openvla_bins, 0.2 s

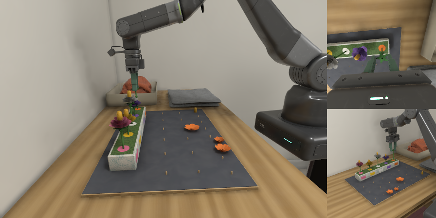R -121 -95 755, 3 94 33, -3 -33 94, 34. Camera 309, -3 -95 -33

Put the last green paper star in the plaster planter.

128 137 131 128 128 128 75
